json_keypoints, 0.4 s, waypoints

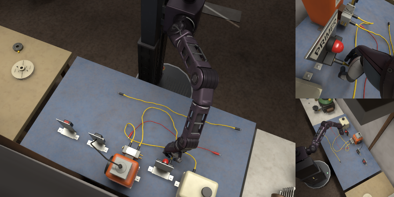R 253 -655 52, 35 -33 -88, -90 14 -41, 9, tips 15 24 90, 15 55 91, 5 36 62, -8 33 55, -18 33 50. Base. Camera 204 -901 1197, -15 39 -91, 92 39 2
{"arm": {"points": [211.9, -615.7, 158.0, 266.5, -657.0, 58.4, 240.4, -652.9, 46.6], "thumb": [14.5, 24.2, 90.4], "index": [14.5, 55.1, 91.2], "middle": [5.3, 36.4, 61.8], "ring": [-8.3, 33.3, 54.8], "little": [-17.5, 32.5, 49.5]}, "base": [0.0, 0.0, 0.000]}

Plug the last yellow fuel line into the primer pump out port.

{"arm": {"points": [210.9, -607.3, 180.7, 265.5, -648.7, 81.1, 239.2, -644.6, 69.2], "thumb": [14.3, 23.4, 90.5], "index": [14.2, 54.6, 91.1], "middle": [5.4, 36.3, 62.3], "ring": [-8.3, 33.4, 55.3], "little": [-17.1, 32.5, 50.0]}}
